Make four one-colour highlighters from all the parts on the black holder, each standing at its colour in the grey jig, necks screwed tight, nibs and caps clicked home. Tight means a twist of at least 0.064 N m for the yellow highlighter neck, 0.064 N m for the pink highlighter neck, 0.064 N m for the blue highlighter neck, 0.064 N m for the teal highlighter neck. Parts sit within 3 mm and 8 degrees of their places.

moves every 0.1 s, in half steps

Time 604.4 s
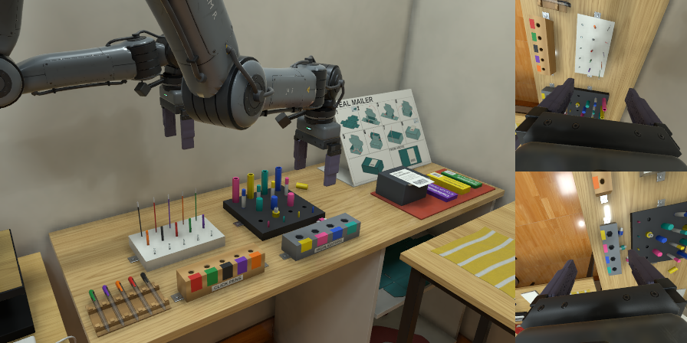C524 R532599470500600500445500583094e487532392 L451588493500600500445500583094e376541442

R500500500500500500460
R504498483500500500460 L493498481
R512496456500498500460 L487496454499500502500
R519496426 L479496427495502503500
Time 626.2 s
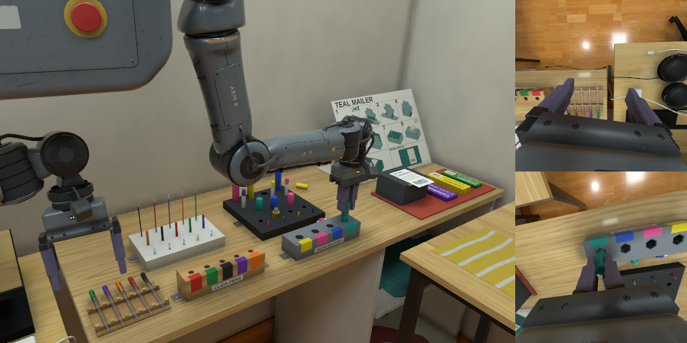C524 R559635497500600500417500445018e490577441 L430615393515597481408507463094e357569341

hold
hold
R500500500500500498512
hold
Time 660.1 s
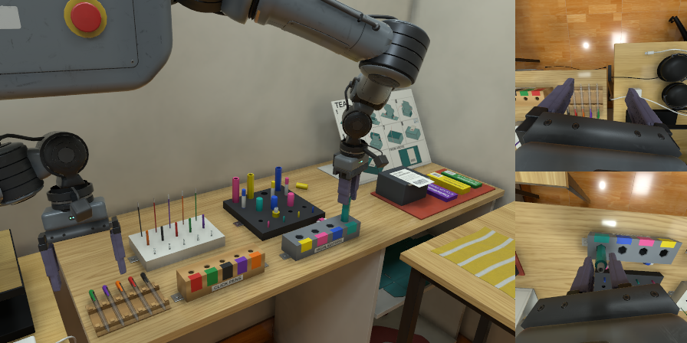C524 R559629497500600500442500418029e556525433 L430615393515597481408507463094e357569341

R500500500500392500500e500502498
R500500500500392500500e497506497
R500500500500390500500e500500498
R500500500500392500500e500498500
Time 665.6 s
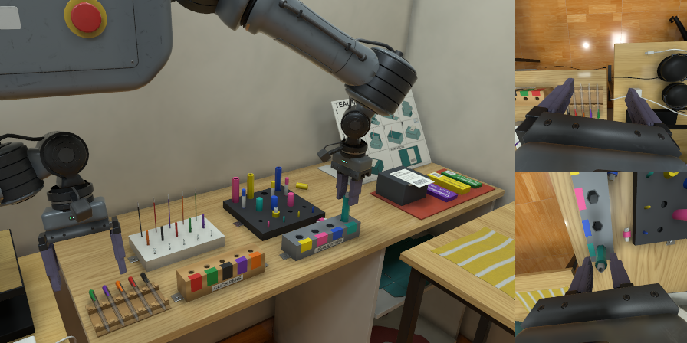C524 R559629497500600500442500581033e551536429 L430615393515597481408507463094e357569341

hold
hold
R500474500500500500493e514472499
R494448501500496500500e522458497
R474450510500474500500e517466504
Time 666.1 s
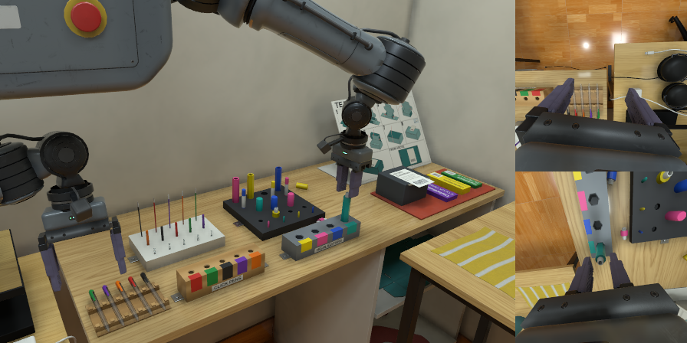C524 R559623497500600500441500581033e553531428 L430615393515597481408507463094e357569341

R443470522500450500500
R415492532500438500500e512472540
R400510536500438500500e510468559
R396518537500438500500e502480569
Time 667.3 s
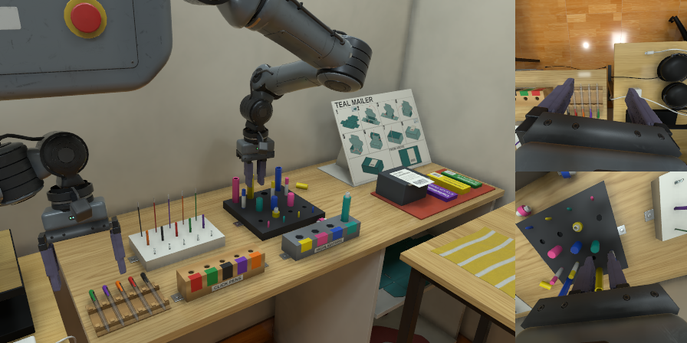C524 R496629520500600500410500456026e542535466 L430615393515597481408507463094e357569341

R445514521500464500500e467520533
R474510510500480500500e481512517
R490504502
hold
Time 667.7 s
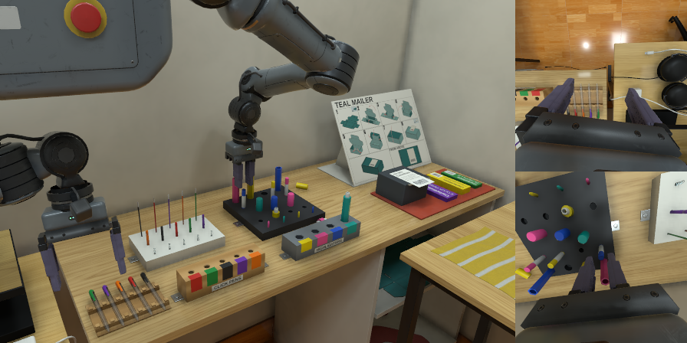C524 R490631522500600500417500445026e537538471 L430615393515597481408507463094e357569341

hold
R500518498
R501532498
R499526496
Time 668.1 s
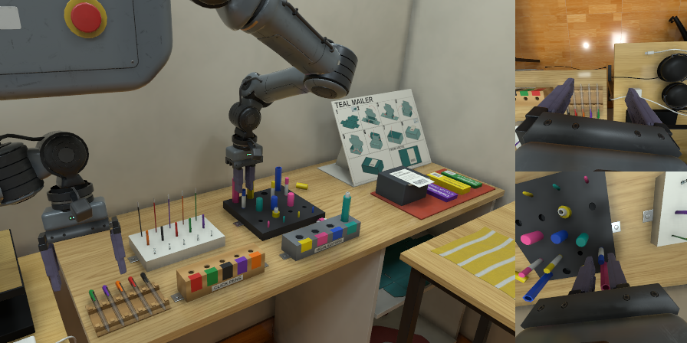C524 R490635521500600500416500445026e536539470 L430615393515597481408507463094e357569341

R500512500
R500504502
hold
hold
R500500500500500500483
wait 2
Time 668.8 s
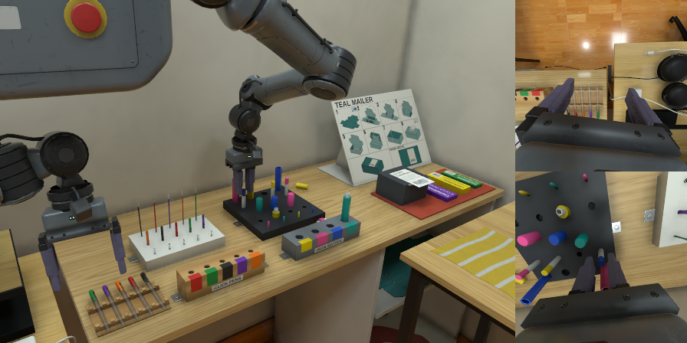C524 R490636522500600500417500445026e536540470 L430615393515597481408507463094e357569341

hold
hold
hold
hold
hold
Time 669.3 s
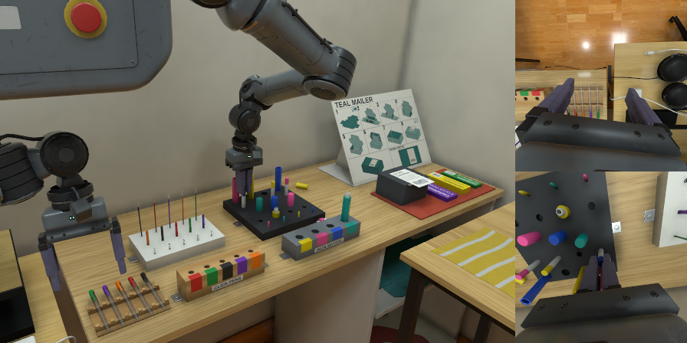C524 R490636522500600500417500445011e536540470 L430615393515597481408507463094e357569341

R500478500500500500497
R503458503502496500500
R520450522502478500500
R534452541500460500500e513452528
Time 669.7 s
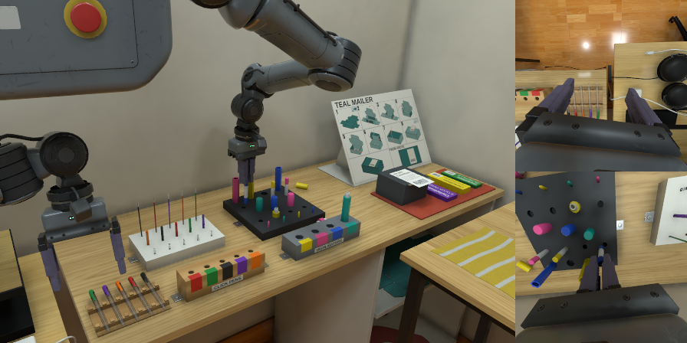C524 R493628525500600501423501436011e538536471 L430615393515597481408507463094e357569341

R548450556498450500500e510448533
R554448565500444500500e505450532
R556448565500442500500e501456531
R557448567500442498500e497458531
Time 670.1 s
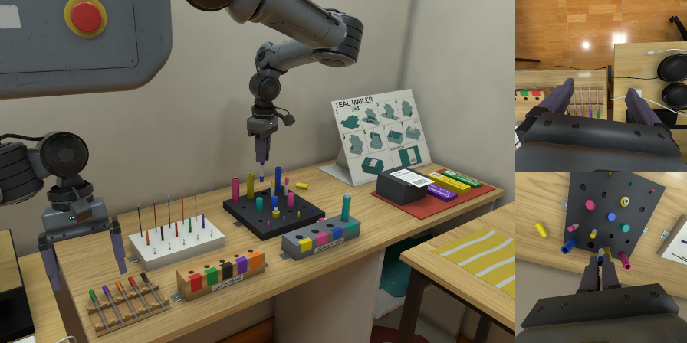C524 R505616539500600500457500410011e540525478 L430615393515597481408507463094e357569341

R557450567500440498500e493462530
R552454564500440500500e489464531
R543478550500446500500
R531502536500454500500
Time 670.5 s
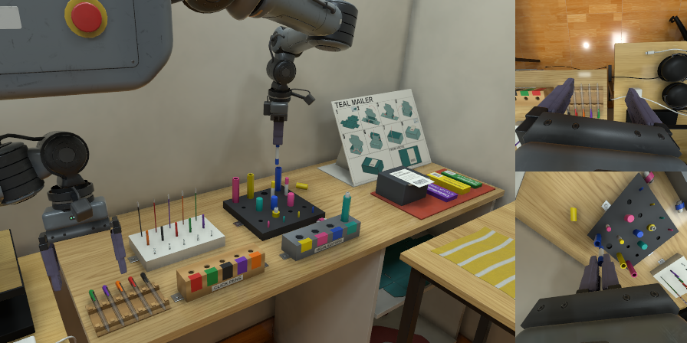C524 R516609551500600500498500400011e537518485 L430615394515597481408507463094e357569341

R512514516500472500500
R503512505502490500500
R500510500
hold
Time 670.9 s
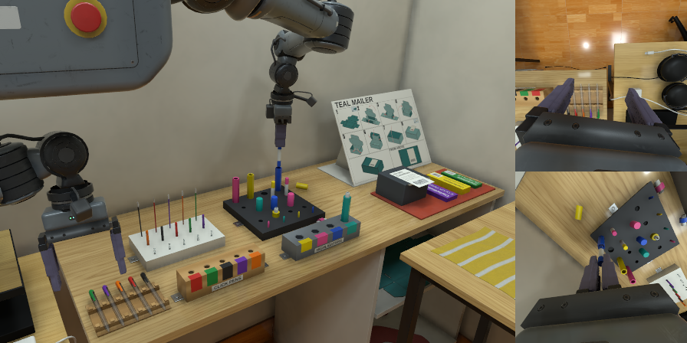C524 R516611553500600500507501400011e536519486 L430615393515597481408507463094e357569341

R500500500
hold
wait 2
R498502500500500498500
R498504500
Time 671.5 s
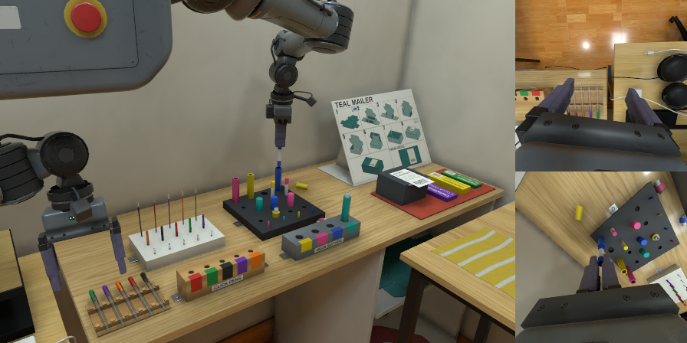C524 R516611553500600501506500400011e535519486 L430615393515597481408507463094e357569341

R500510498
R502514500
R500510500
hold
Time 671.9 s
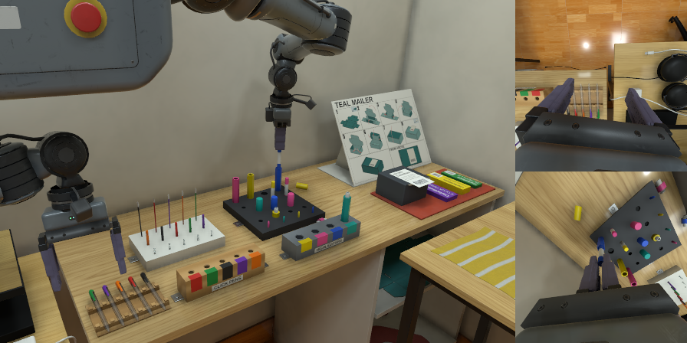C524 R516614553501600500506500400011e535520487 L430615393515597481408507463094e357569341

hold
hold
R502514500
R502530500
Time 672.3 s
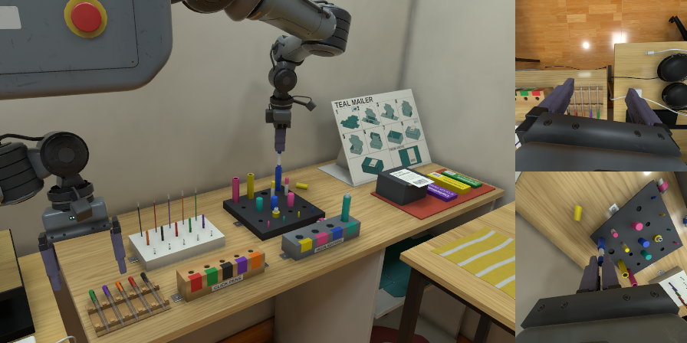C524 R517616553501600500506500400011e534521487 L430615394515597481408507463094e357569341

R500544500498500500500
R500548500
R500546500
R500542500
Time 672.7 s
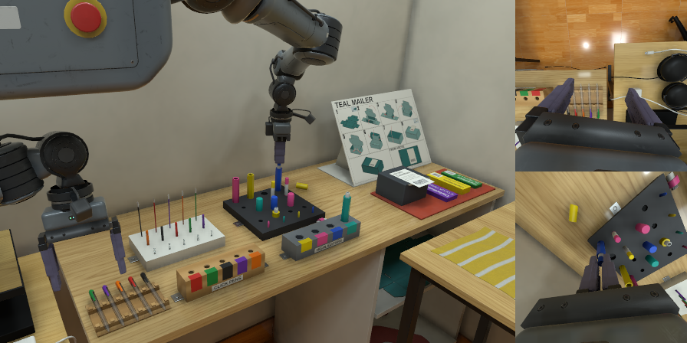C524 R517626553500600499506499400011e531526488 L430615393515597481408507463094e357569341

R500530500
R500516500
hold
hold
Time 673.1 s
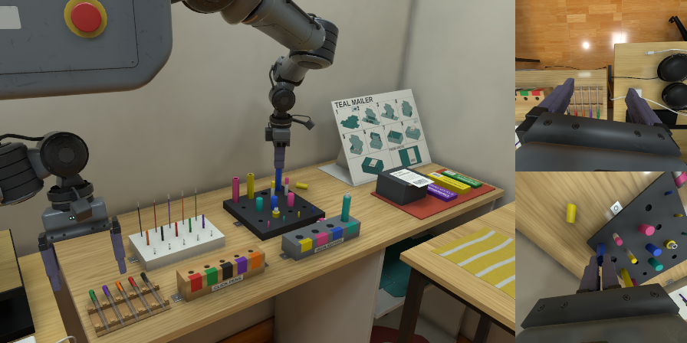C524 R517629553500600500506500400011e529528488 L430615393515597481408507463094e357569341

R500500500
hold
R500500500500500500521
hold
hold
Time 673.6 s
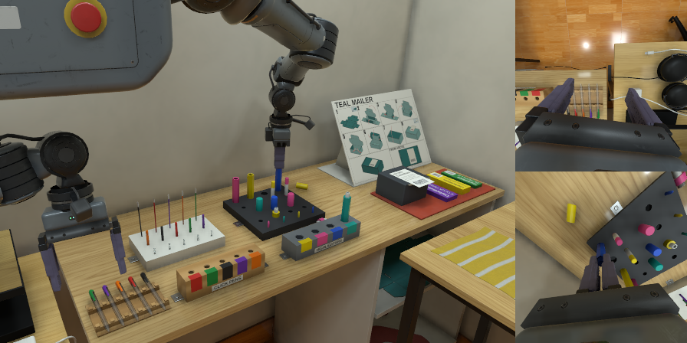C524 R517629553500600500506500400011e529528488 L430615393515597481408507463094e357569341

hold
hold
hold
hold
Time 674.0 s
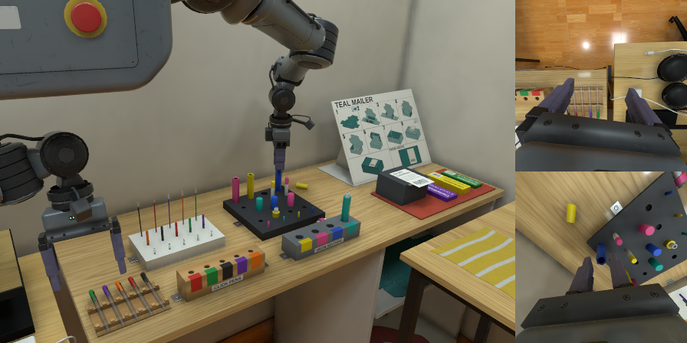C524 R517629553500600500506500400032e529528488 L430615393515597481408507463094e357569341

hold
hold
hold
hold
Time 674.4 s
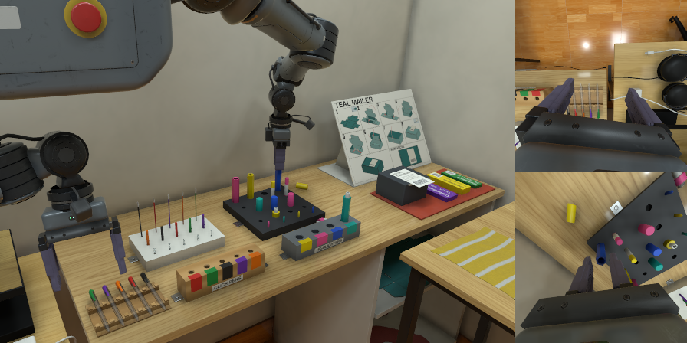C524 R517629553500600500506500400032e529528488 L430615393515597481408507463094e357569341

hold
hold
hold
hold
R500512500
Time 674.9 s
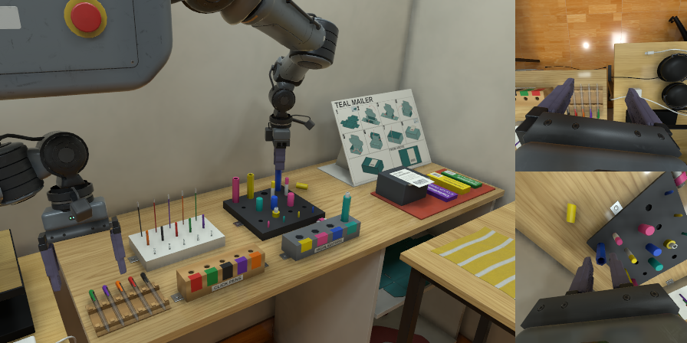C524 R517629553500600500506500400032e529528488 L430615393515597481408507463094e357569341

R500524500502500501500
R498530500
R502528500
R500518500
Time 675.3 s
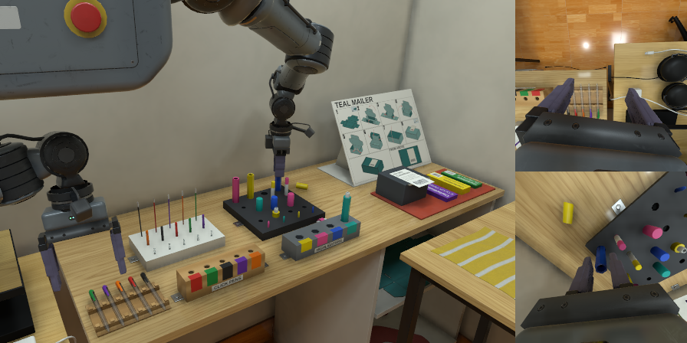C524 R517635553500600500506501400032e527531488 L430615393515597481408507463094e357569341

R498508500
hold
R500500502
R502500500500500500482
R500500500
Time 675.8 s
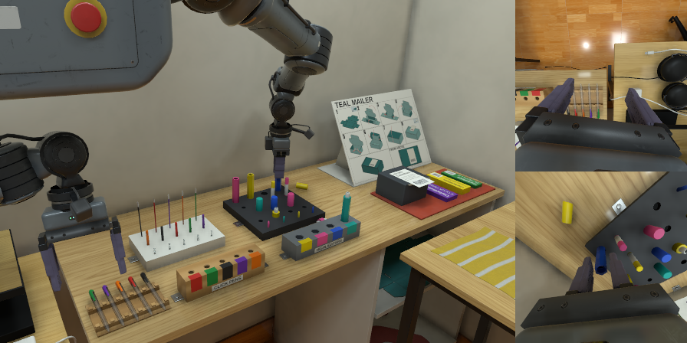C524 R517636553500600501506501400032e526531489 L430615393515597481408507463094e357569341

R500500500
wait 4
R500500500500500500494
hold
hold
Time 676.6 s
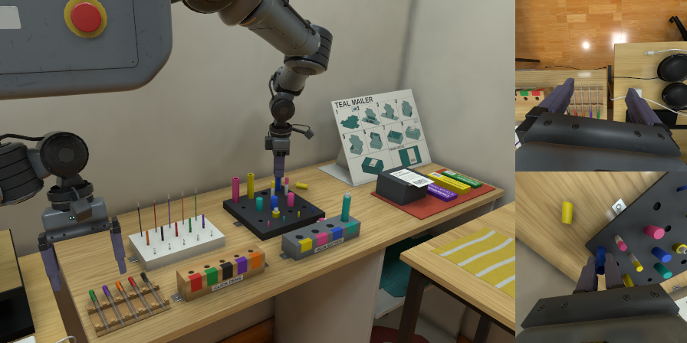C524 R516636553500600501506501400018e526531489 L430615393515597481408507463094e357569341

R500482500
R500464500
R502452501
R500446500
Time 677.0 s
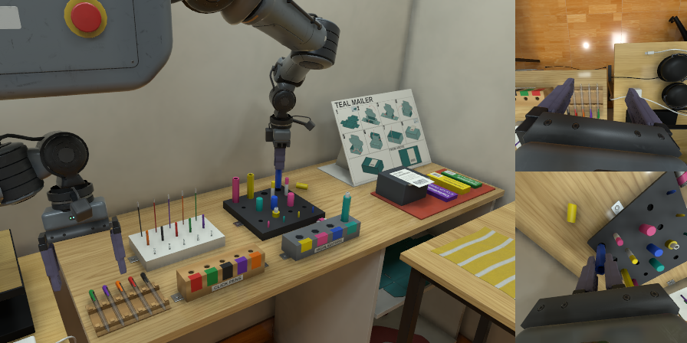C524 R517628553500600501506501400018e529528488 L430615393515597481408507463094e357569341

R501426494
R508410484
R527422457
R538448427498500500500
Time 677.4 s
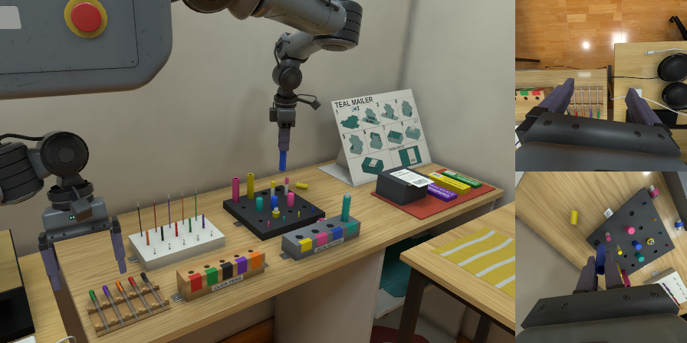C524 R520611546500600501506501400018e540517482 L430615394515597481408507463094e357569341

R546484407
R548512400
R548524400
R549526402
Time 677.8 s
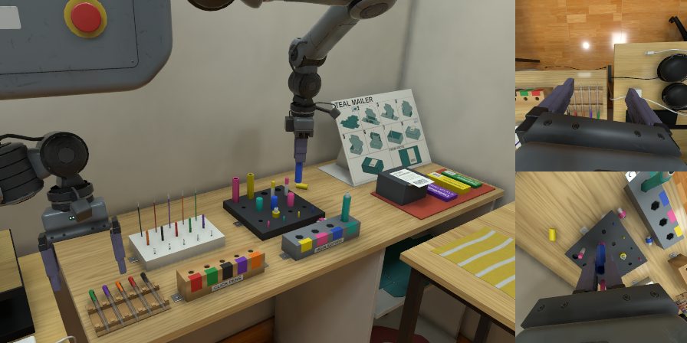C524 R531613525500600500506500400018e551499471 L430615393515597481408507463094e358569341

R551528402
R551528402
R551526402
R549526404
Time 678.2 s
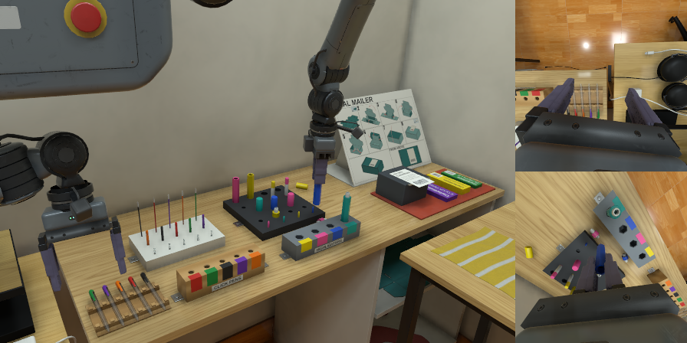C524 R541619505500600500506500400018e553485468 L430615393515597481408507463094e357569341

R545526413
R537526430
R521522460
R507516486
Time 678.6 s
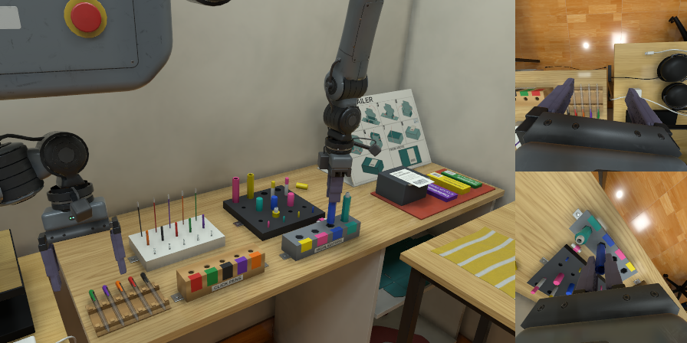C524 R549624490500600500506500400018e553482467 L430615393515597481408507463094e357569341

R500508500
hold
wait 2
R498502500
R498504500
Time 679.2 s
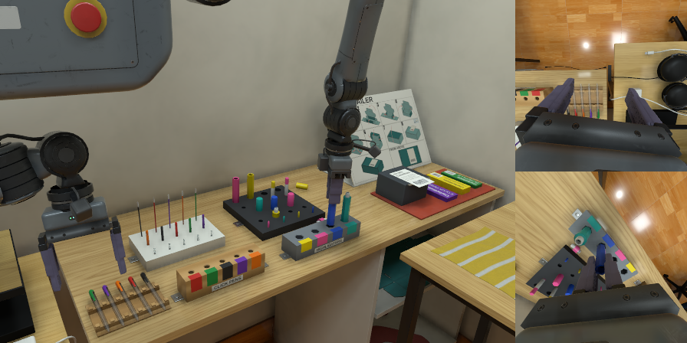C524 R549625490500600500506500400018e553483467 L430615393515597481408507463094e357569341

R500506500
R500508500
R500512500
R500512500
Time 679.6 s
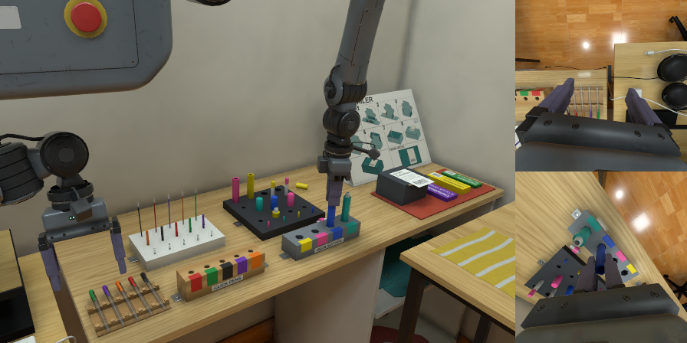C524 R549627490500600500506500400018e553485467 L430615393515597481408507463094e357569341

R500512500
R500510500
R500510500
R500512500
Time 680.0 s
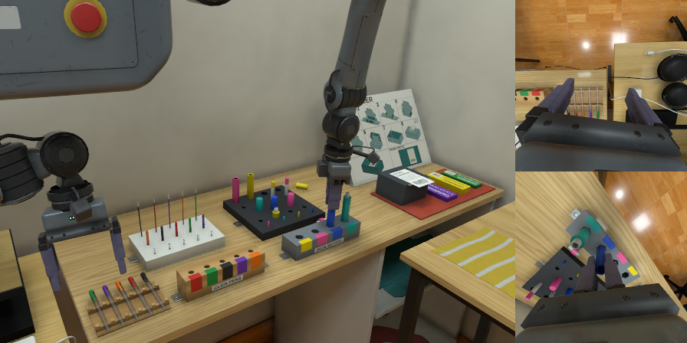C524 R549630490500600500506500400018e553488467 L430615393515597481408507463094e357569341

R500512500
R500512500
R500510500
R500510500
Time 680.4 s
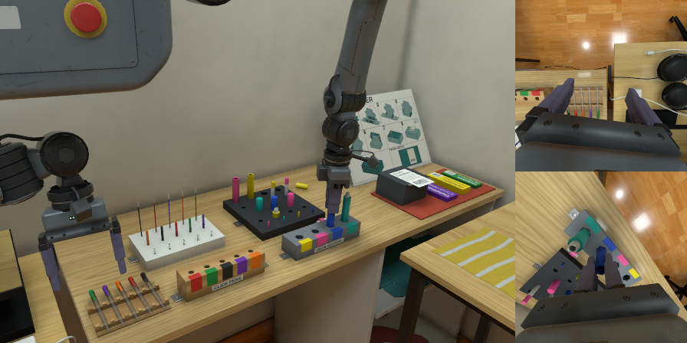C524 R549632490500600500506500400018e553490467 L430615393515597481408507463094e357569341

R500512500
R500512500
R500510500
R500510500
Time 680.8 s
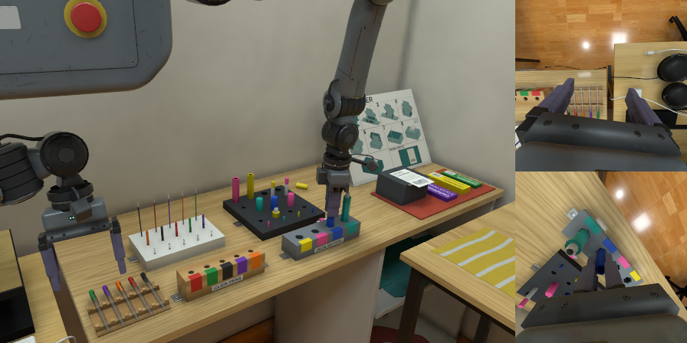C524 R549635490500600500506500400018e553493468 L430615393515597481408507463094e357569341

R500508500
R500504500
hold
hold
R500500500
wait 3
R500500500500500500512
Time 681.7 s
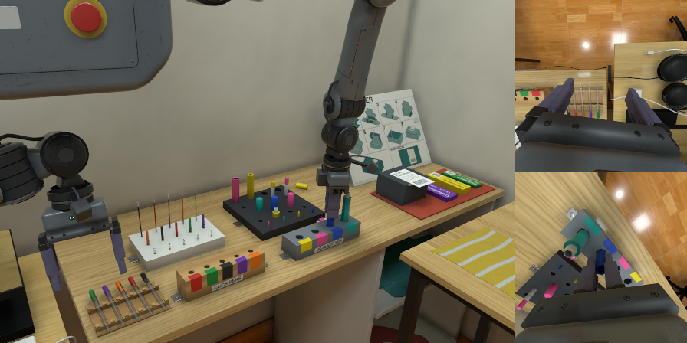C524 R549636490500600500506500400018e553494468 L430615393515597481408507463094e357569341

hold
hold
hold
hold
hold
